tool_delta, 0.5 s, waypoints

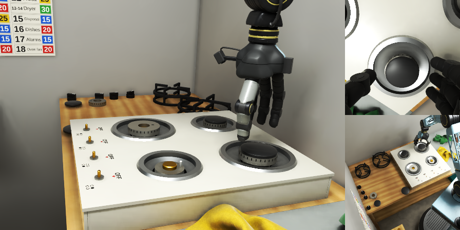R 191 230 707, 1 100 3, 53 -3 85, 95, tips 0 -59 176, 30 56 178, 0 59 178, -30 57 178. Camera 365, 1 30 95, 100 -4 0

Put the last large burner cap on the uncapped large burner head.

R700489477500500500498t500499500i500500500m500498500r500501500
